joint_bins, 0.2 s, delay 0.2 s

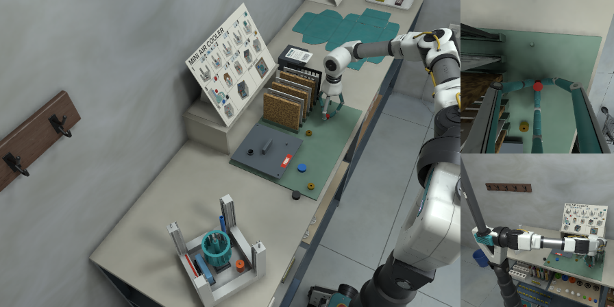R joints 73 78 -104 65 -80 60 12, 434 -630 22, 0 0 -100, -89 46 0, 18, tips 0 -14 200, 14 8 200, -14 8 200. Torso joints 492. Base. Camera 160 542 1217, 36 -52 -78, -87 -49 -7

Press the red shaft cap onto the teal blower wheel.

130 130 129 131 126 131 129 2 128 130 128 126 127 127 132 126 127 128 128 128 128
